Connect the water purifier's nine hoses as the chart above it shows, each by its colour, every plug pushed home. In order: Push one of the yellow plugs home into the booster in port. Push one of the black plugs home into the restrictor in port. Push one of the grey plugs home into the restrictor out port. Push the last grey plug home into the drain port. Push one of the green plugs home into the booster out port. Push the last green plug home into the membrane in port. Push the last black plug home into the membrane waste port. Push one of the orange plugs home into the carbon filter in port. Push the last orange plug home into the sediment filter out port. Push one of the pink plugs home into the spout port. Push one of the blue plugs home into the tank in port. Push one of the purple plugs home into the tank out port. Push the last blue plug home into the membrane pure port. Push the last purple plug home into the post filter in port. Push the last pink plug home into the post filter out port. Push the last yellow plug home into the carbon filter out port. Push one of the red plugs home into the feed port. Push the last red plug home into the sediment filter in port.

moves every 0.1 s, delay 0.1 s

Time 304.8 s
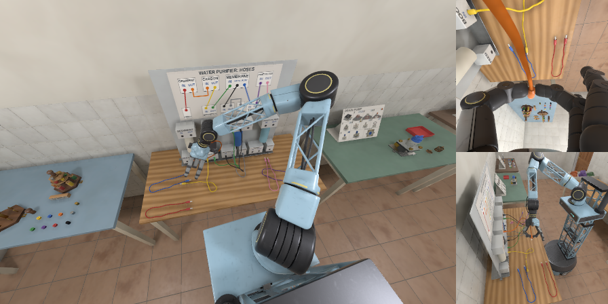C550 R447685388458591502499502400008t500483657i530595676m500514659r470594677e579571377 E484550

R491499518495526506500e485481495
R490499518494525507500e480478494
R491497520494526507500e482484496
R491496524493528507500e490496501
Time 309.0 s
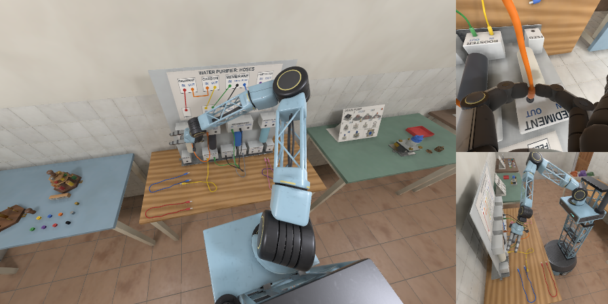C550 R436685433466583545406471483008t500483657i530626655m500514659r470626655e558570383 E484550

R502498502492495506500e522511501
R502498502492495507500
R502499502492495507500
R501498502493495506500
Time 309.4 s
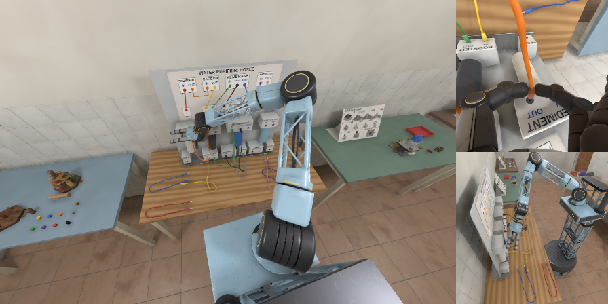C550 R437684433456583534410461480008t500483657i530626655m500514659r470626655e566574383 E484550

R500498501495496505500
R500499500497498503500
R501500500
hold
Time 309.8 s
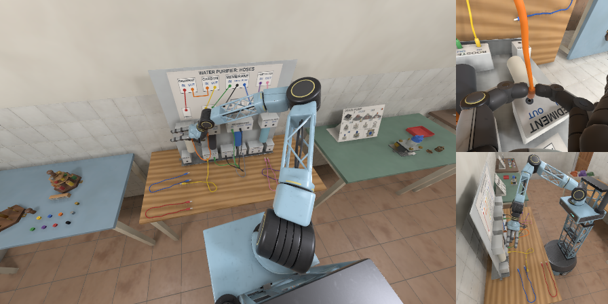C550 R437684433449582525414453479008t500483657i530626655m500514659r470626655e572580384 E484550

hold
hold
hold
R499500500502501498500
R499501500505503496500
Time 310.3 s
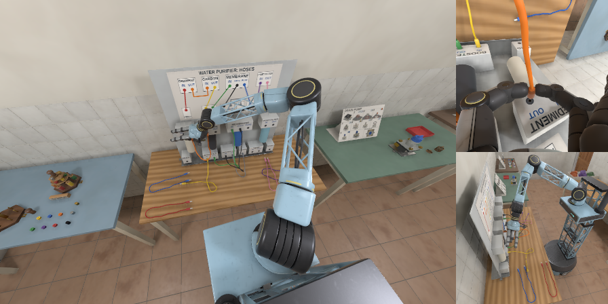C550 R437684433449582525414454479008t500483657i530626655m500514659r470626655e572580384 E484550

R498501499507504495500
R499501499508505493500
R500501500508505492500
R498500500508505493500
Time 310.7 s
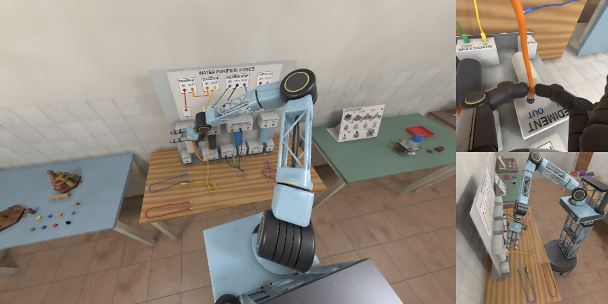C550 R436684434458583536409463480008t500483657i530626655m500514659r470626655e564572382 E484550

R499501500507504494500
R500501500505503496500
R499501502503502498500
R498502504
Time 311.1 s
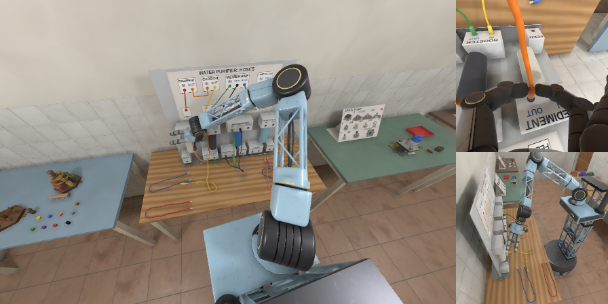C550 R436685434466582545406472482008t500483657i530626655m500514659r470626655e556568382 E484550

R497502505
R497502505
R499501504
R500500503
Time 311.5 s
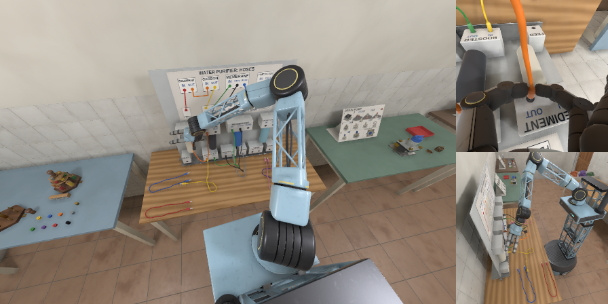C550 R435686436467582546406472482008t500483657i530626655m500514659r470626655e554569383 E484550

R500499503
R500499503
hold
hold
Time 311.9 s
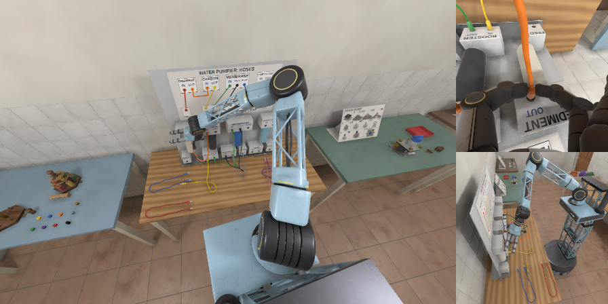C550 R435686437467582546406472482008t500483657i530626655m500514659r470626655e554569383 E484550

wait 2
R499500505
R498500509
R498500511
R499499511
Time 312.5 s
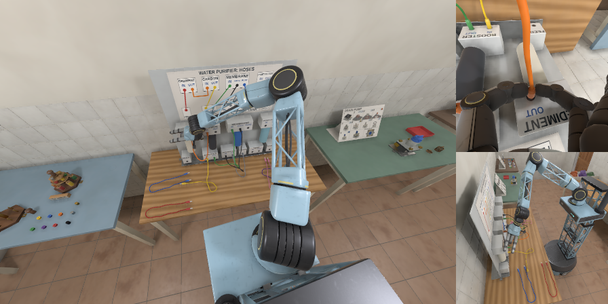C550 R435686439467582546406472482007t500483657i530626655m500514659r470626655e553569383 E484550

R499499508
hold
hold
Rt500516491m500474483
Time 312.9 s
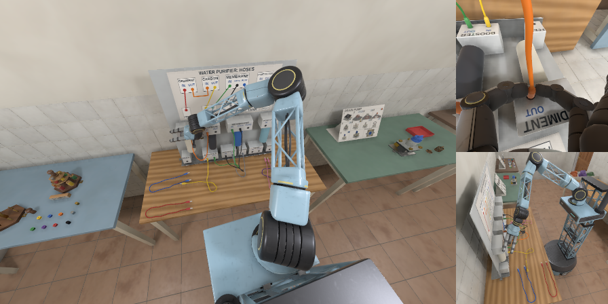C550 R434686441467582546406472482007t500483656i530626655m500514659r470626655e553570384 E484550

R500499503t500508496m500486493
R500499499t500499500m500499500e501501500
R500499495500498499500m500499500e504501500
R501500492500495500500m500500499e505499499
R502500489500494500500t500500499m500500499e506497498
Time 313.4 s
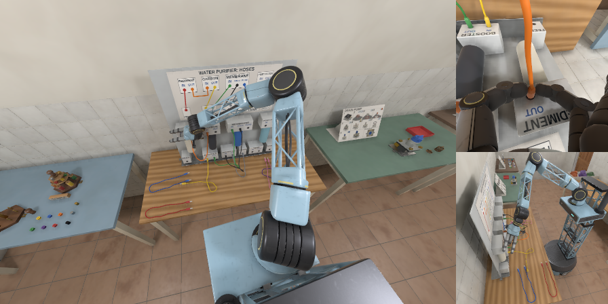C550 R434685439467582546406472482010t500481657i530626655m500515660r470626655e554570383 E484550

R502500488500495500500t500499499m500501499
R501500493t500497500m500505500
Ri500499501r500499501
Rt500498501
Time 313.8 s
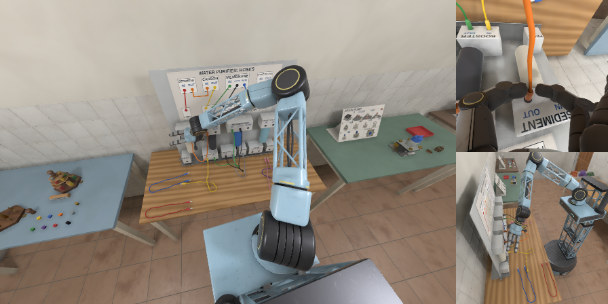C550 R435686435464582544407473475013t500480656i530626655m500516659r470626655e556569383 E484550

Rm500502501
Rr500499501
hold
Rt500502501m500499500
Rt500505501m500495500
hold
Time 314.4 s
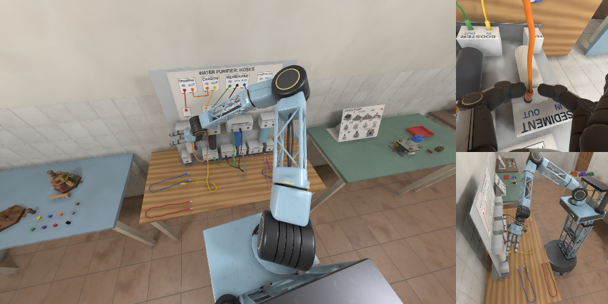C550 R435686435464582544407473475017t500479658i530625656m500519660r470625657e556569383 E484550

Rt500505500m500495500
Rt500504500m500495500
Rt500504500m500495500
Rt500499500m500495500
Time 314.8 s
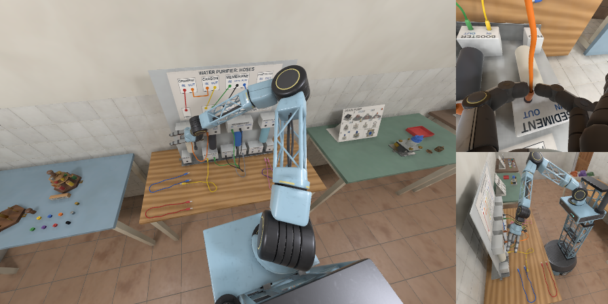C550 R435686435464582544407473475006t500484658i530625656m500513660r470625657e556569383 E484550

Rt500498499m500495500
Rm500495500
Rm500494499
Rm500494500
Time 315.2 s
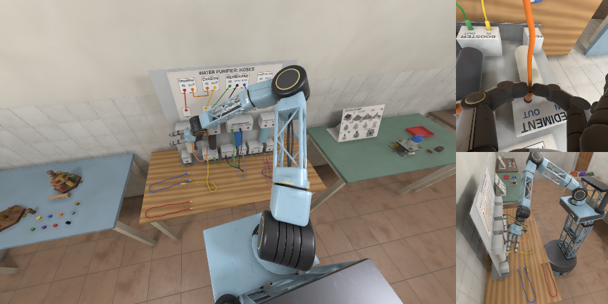C550 R435686435464582544407473475003t500482658i530625656m500508661r470625657e556569383 E484550

Rt500504499i500499501m500496498
Rt500511495i500496504m500486491r500497503
Rt500516491i500493506m500480485r500492506
Rt500513493i500493506m500483488r500491508
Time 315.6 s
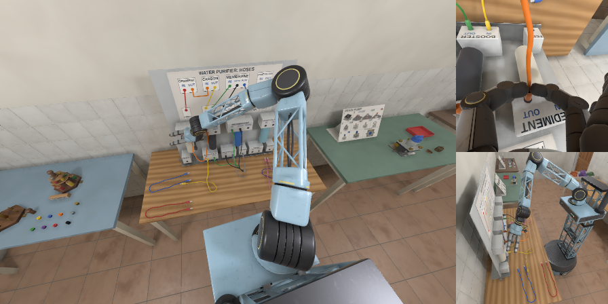C550 R435686435464582544407473475001t500482658i530624657m500507661r470625657e556569383 E484550

Rt500510495i500492506m500487491r500492506
Rt500507497i500492506m500491495r500492506
Rt500505498i500492506m500494497r500492506
Rt500504499i500492505m500495498r500495503
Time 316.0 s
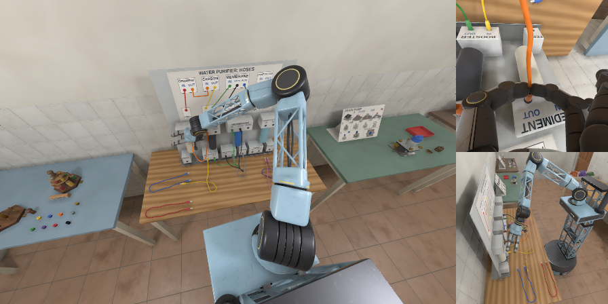C550 R435686435464582544407473475000t500484658i530615665m500506660r470614666e556569383 E484550

R499500503t500504498i500497502r500499500
R499500507i500501499m500494496r500503498
R498500511i500504497
R498499514i500505497m500494497r500504497
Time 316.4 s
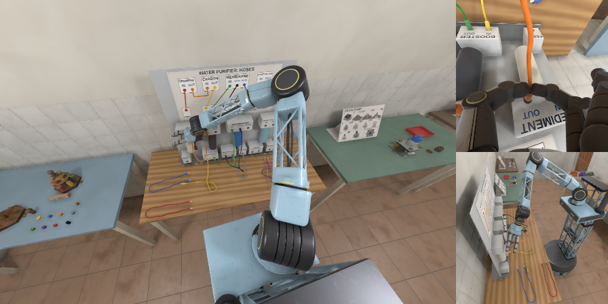C550 R435686436464582544407472475000t500484658i530610668m500507660r470612667e555569383 E484550

R498499515t500505498i500504497m500493497r500502498
R498499517m500492497r500502498
Rt500506498m500491496r500501499
R498500513t500507497m500490495
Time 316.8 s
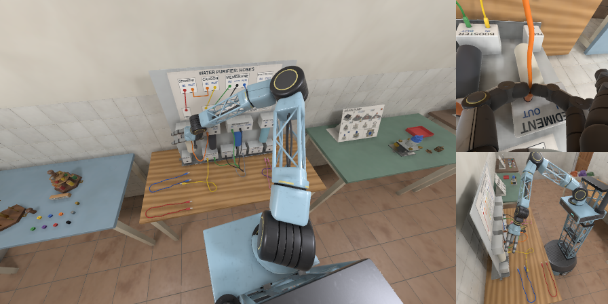C550 R434686438464582543407472475000t500484658i530614665m500507660r470615665e554570384 E484550

Ri500499501m500489495r500499501
hold
Rt500508496i500498502m500488494r500498502
R499500512
R500499509t500505497i500501499m500493496r500501499
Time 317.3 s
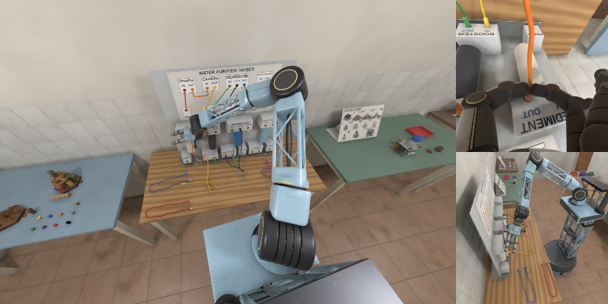C550 R434686439464582544407472475000t500484658i530613666m500507660r470614666e554570384 E484550

R500499505t500498499i500507494m500505499r500507494
R501500502t500492500i500511491m500514500r500511491
R502499497t500491501i500510492m500515501r500510492e504500499
R505493488t500492501m500513502e507494495
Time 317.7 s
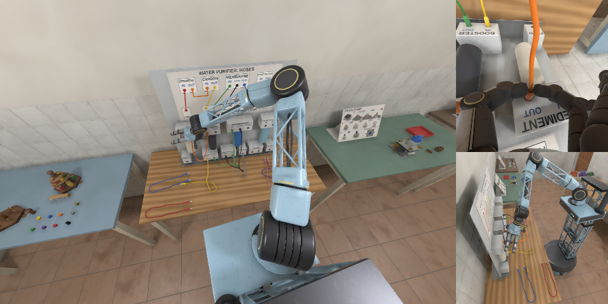C550 R435686438464582544407472475011t500480657i530620660m500515659r470621660e555569383 E484550

R511485481t500496501i500503498m500505501e511484489
R525477480498500499500t500499500e520473481
R538474483496501498500e528468474
R549475488495501497500e535469470
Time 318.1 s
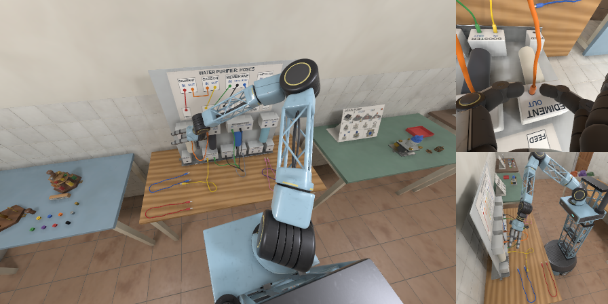C550 R442678430465583543407473476025t500475658i530625656m500523660r470625657e561562378 E484550

R556478492494501497500e541475469
R560482496494501497500e545482470
R561486498494501498500e548490471
R562492498494500499500e550498472
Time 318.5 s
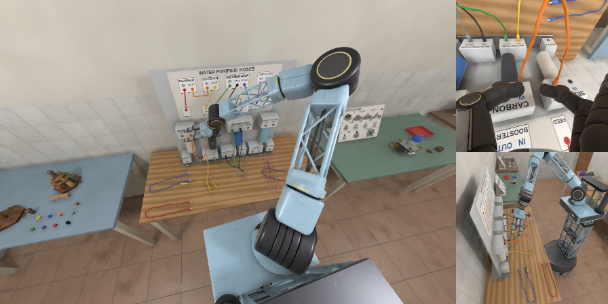C550 R467670427469587537406475479024t500475658i530625657m500523660r470625657e577551365 E484550

R563496498495499499500e552504473
R563500499496499500500e552509473
R563504499497499500500e552514473
R562508499498499500500e551519473
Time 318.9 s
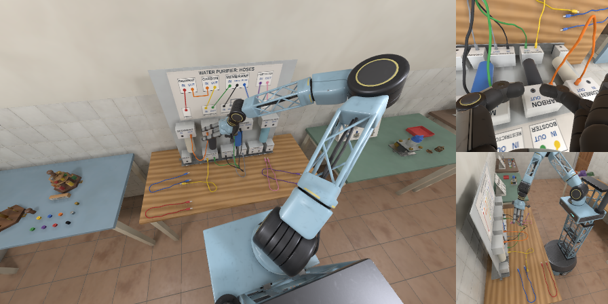C550 R494668425468589532406474479024t500475658i530625657m500523660r470625657e599551352 E484550

R561510500498499501500e549521472
R561514500498499501500e546523472
R561516501499499500500e542525473
R559519503e538526474
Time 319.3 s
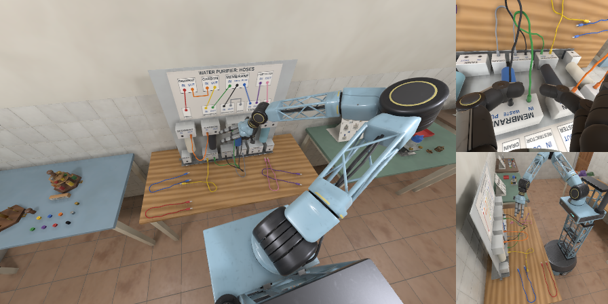C550 R521673425467590529406473478024t500475658i530625657m500523660r470625657e621560339 E484550

R557522504e533527476
R555526505500500499500e529527479
R554529506
R551534509500500498500
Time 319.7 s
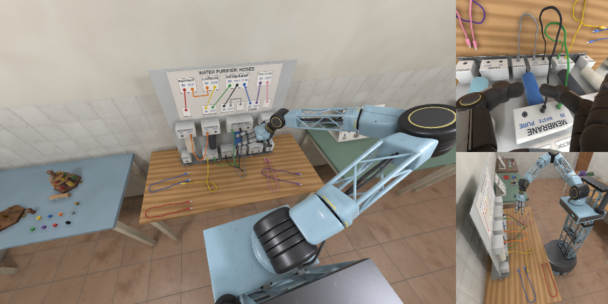C550 R546684426467590529406473477024t500475658i530625657m500523660r470625657e636573328 E484550

R547538511500500497500e516529495
R540543514500500496500
R536547516500501496500
R530550517500501495500e500525517
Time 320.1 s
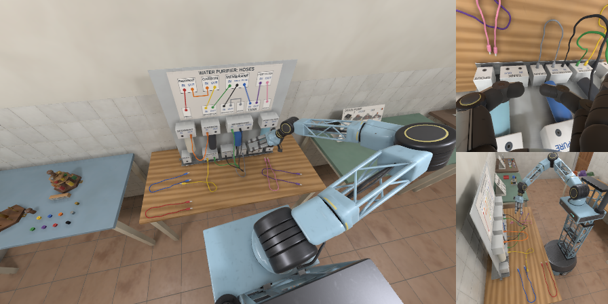C550 R564699431469591528406476477024t500475658i530625657m500523660r470625657e644586326 E484550

R526552518500502494500e497525521
R524554518500502494500e493525525
R522554519499502494500e492526525
R520554519499502493500e489528528
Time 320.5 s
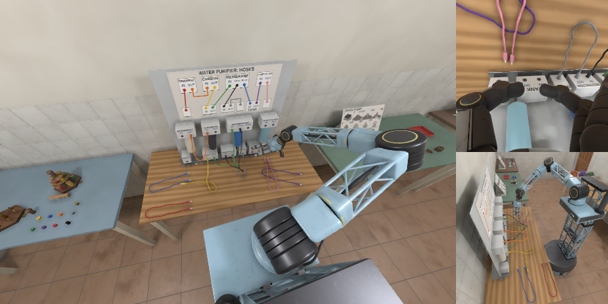C550 R578725439477593527404482479024t500475658i530625657m500523660r470625657e644599334 E484550

R518554519500502493500e487530529
R517553518500502494500e487529526
R515550516500502495500e486529525
R510541511500502496500e489524518
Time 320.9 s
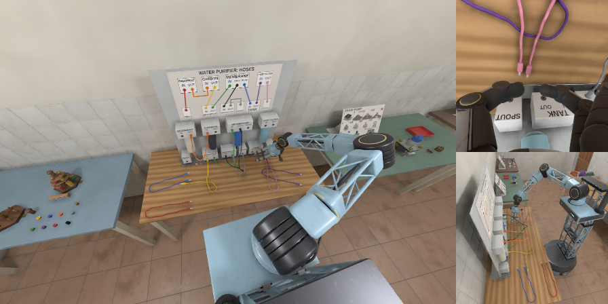C550 R587748447485595526402490481024t500475658i530625657m500523660r470625657e640613344 E484550

R504531506500502497500e492518512
R501517502e495509507
Re497502504
R500499501
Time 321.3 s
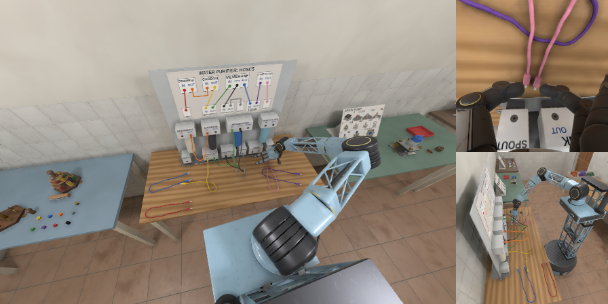C550 R589760449488596526402493483024t500475658i530625657m500523660r470625657e636622350 E484550

hold
hold
hold
R501505494t500504500m500497500
R502511488t500502500m500497499
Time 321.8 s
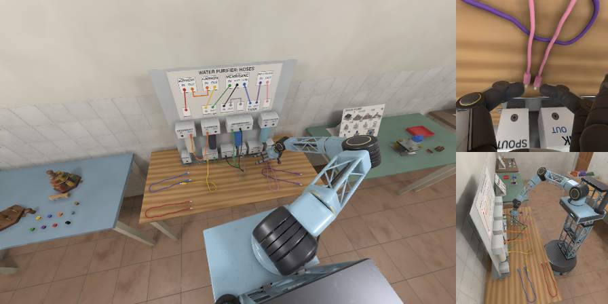C550 R589759449489596526402493483024t500475658i530625657m500523660r470625657e636621350 E484550

R503514485500501500500t500508497i500497502m500488495r500496503e505505494
R503514487t500502500i500499500m500498500r500500499e506506495
R501513491500501500500t500502499i500499500m500495499r500499500e503507496
R500513495t500507497i500495504m500489495r500496504
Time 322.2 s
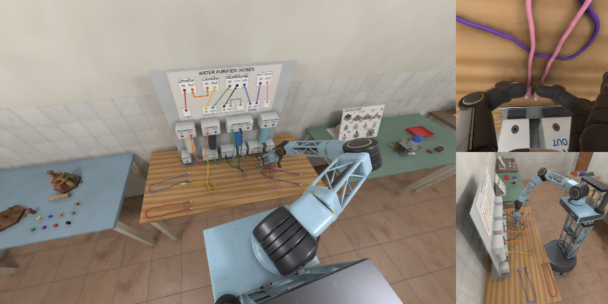C550 R590765444489596526402493484012t500480657i530622659m500515658r470622659e638624348 E484550

R500512498t500500501i500502499m500501501r500502499
R500510499
R500506500m500508504
hold
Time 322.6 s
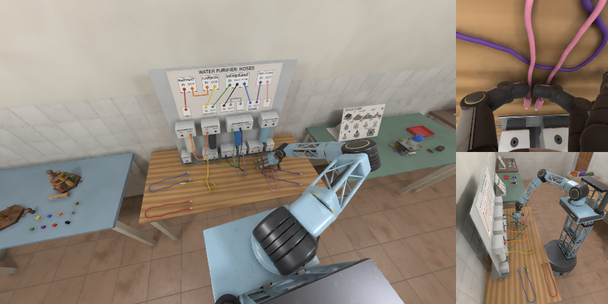C550 R590769442489596526401493485008t500482657i530624658m500514658r470623658e637626349 E484550

Rm500503502
hold
Rt500497502m500502501
hold
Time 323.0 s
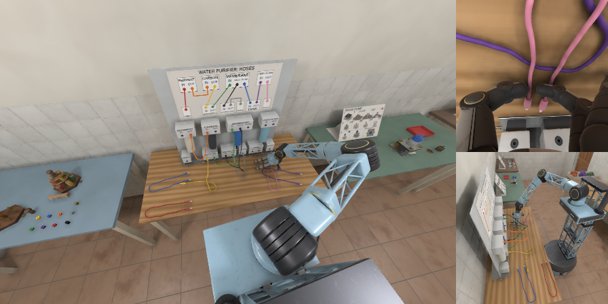C550 R590770442489596526401493485012t500482657i530625657m500518660r470623658e637626349 E484550

Rt500500502m500499500
Rt500504502m500495500
Rt500504501
R499502500m500495500
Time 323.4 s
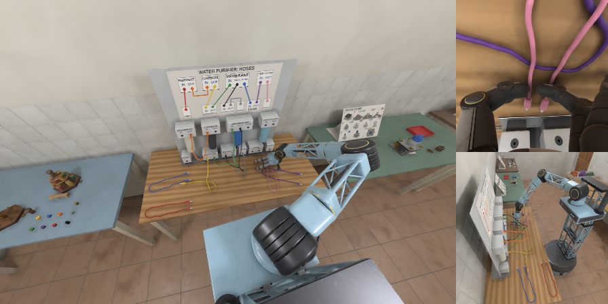C550 R590769442489596526401493485011t500483657i530625657m500517660r470623658e637626349 E484550

Rt500503501m500495500
Rt500503501m500495500
Rm500494500
Rt500504500m500494499
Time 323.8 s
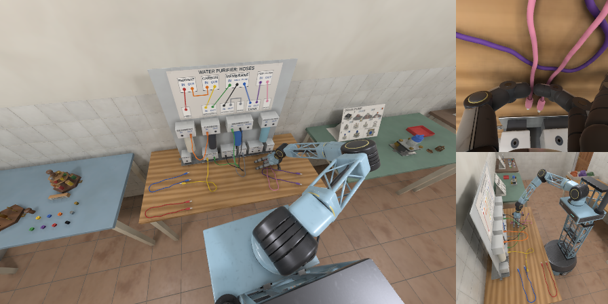C550 R590769442489596526401493485002t500486658i530625657m500512661r470623658e637626349 E484550

Rt500499500m500498499
Rt500506496i500498502m500488492r500499500
Rt500513492i500495505m500478485r500496503
Rt500518489i500491508m500471479r500493506
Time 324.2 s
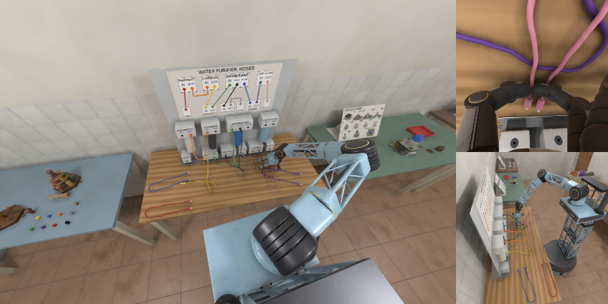C550 R590769442489596526401493485001t500486658i530625657m500511661r470623658e637626349 E484550

Rt500516490i500491507m500474481r500493505
Ri500492506r500494504
Rt500515490i500492506m500474481r500495504
Ri500492506r500492505
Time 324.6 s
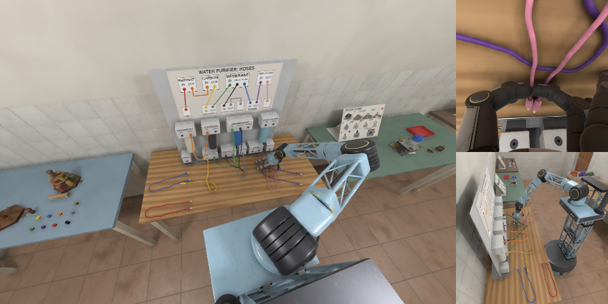C550 R590770442489596526401493485000t500489656i530618663m500508659r470612667e637626349 E484550

hold
Ri500492506r500495503
R501499500r500496502
R502492501r500496502
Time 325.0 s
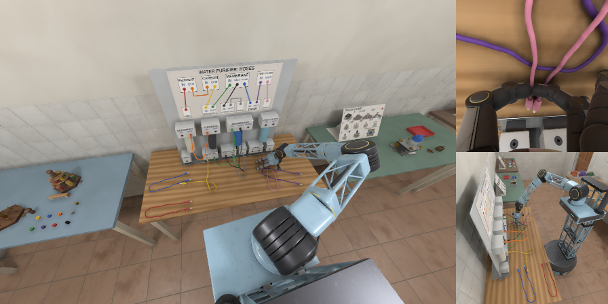C550 R590770442488596526402492485000t500489656i530617664m500508659r470605672e638626349 E484550

R504485501501501499500i500492506r500496502
R508483501501503499500r500496502
R513486501500506499500t500513493i500497502m500478486r500495502e504490494
R520491502500508500500t500509495i500496502m500483490r500494503
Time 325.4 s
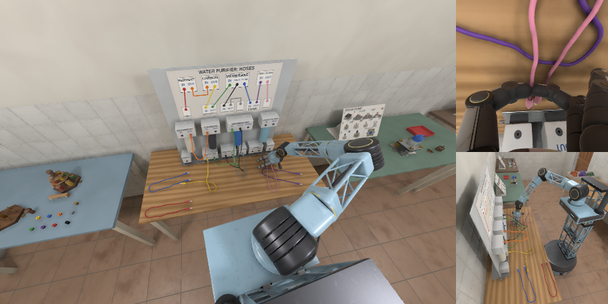C550 R591765442489596527401493486000t500489656i530609669m500508659r470601674e638622348 E484550

R525495501500511500500t500507497m500487493r500494502
R530498501500514500500i500501499e505497493
R532499502500515500500t500509495i500505497m500484490e506501492
R532500502500514499500t500511493m500481487e505501493
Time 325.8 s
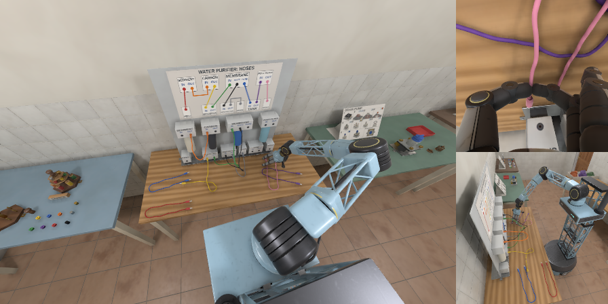C550 R602762443494596528400493503000t500489657i530600675m500508660r470593677e641619344 E484550

R528503502500512499500t500513492i500507496m500479485r500501500
R523508502500510500500t500514491m500476483
R517513501500508500500t500516490m500474481
R513517501500505500500t500516489m500473480
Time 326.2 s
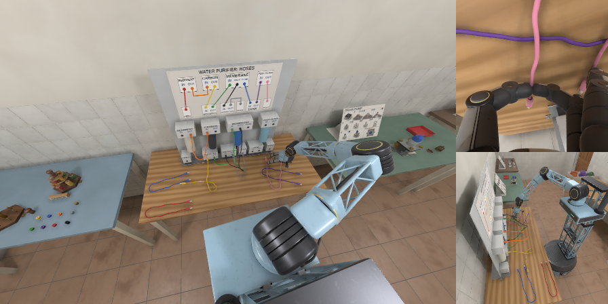C550 R615763444499596528403493522000t500489657i530607671m500508660r470594677e642621342 E484550

R509516501500503499500t500513491i500499500m500477484r500499500
R505509500500502499500t500511494m500481488
Rt500508495i500495503m500485491r500498501
R500503500t500510494i500492505m500482489r500500501
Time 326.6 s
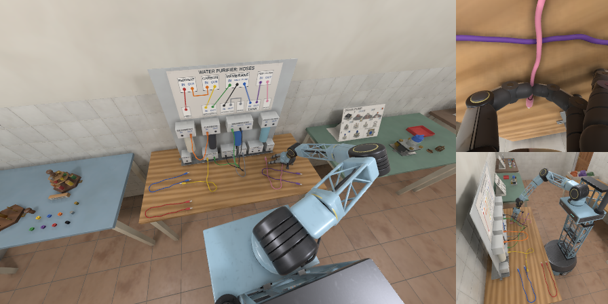C550 R619769444500596528404492527000t500489657i530612667m500508660r470593677e642625343 E484550

Rt500512493m500479486r500501500
Rt500514491m500476483r500501499
Rt500515490m500474481r500501499
Ri500494504m500476482r500502499
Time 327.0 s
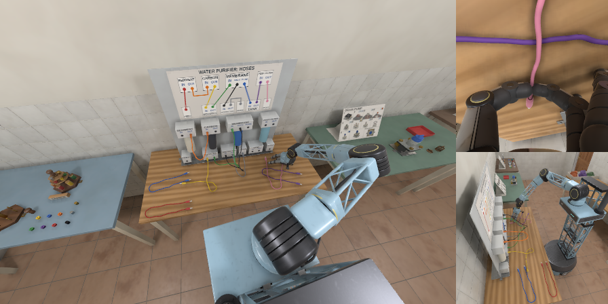C550 R619769444499596529404491527000t500489658i530612667m500508661r470593677e642625342 E484550

Rt500506494i500499501m500487489r500511494
Rt500494499i500508494m500504497r500523486
Rt500487501i500509493m500514500r500522486
Rt500486501m500515500r500517489
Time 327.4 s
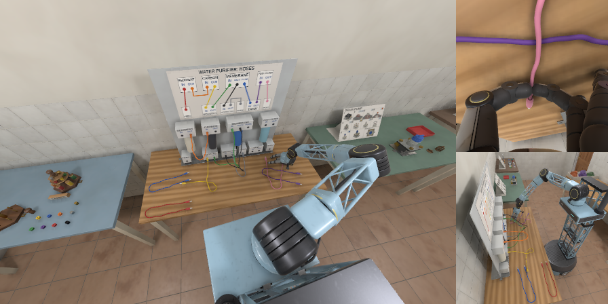C550 R619769444500596528404491527000t500488656i530614666m500509659r470603672e642625342 E484550

Rt500488503i500505496m500512501r500510493
Rt500490502i500505495m500505500r500507495
Rt500493502m500501500r500505496
Rt500494501m500499500
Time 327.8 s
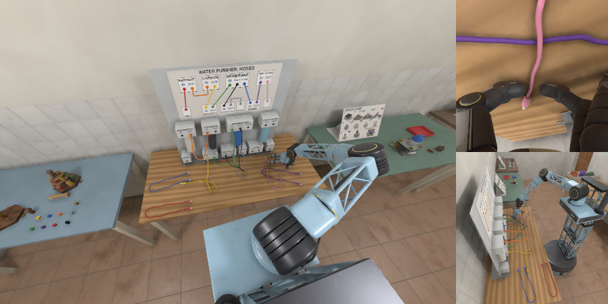C550 R619769444501596528404493528024t500476657i530623659m500523660r470622659e642625343 E484550

Ri500505496
Rt500497502i500505496
hold
Rt500499502i500501499
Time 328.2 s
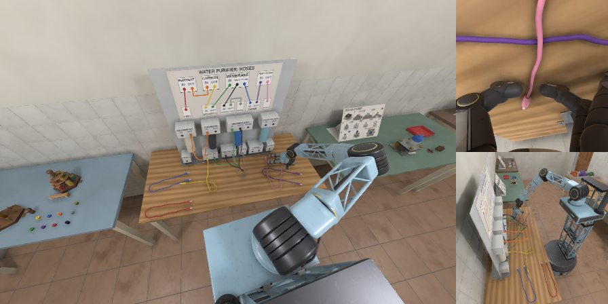C550 R619769444502596528404493528027t500472657i530623659m500523660r470624657e641625343 E484550

hold
R500498499m500501500e503503496
R499490496t500499502
R495481495500497501500t500500501
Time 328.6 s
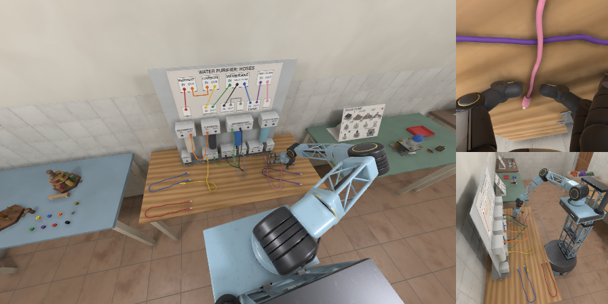C550 R619769444502596528404494528027t500472658i530624658m500523660r470624657e642625343 E484550

R483476498499491501500t500502499
R469479503498485501500e496488505
R458486509499479500500e493497510
R452490514500476500500e490505515
